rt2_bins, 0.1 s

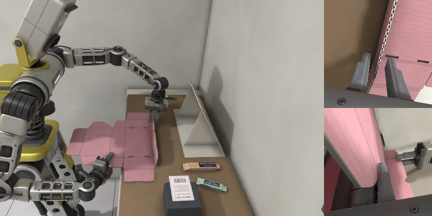R 322 -105 14, 35 94 -1, 4 0 100, 3. L 520 98 68, -13 0 -99, -99 -1 13, 24. Base. Camera 432 -978 808, 10 85 -52, 99 -9 6

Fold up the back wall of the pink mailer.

0 129 128 131 127 142 128 255 130 129 139 128 129 129 200 128 128 128
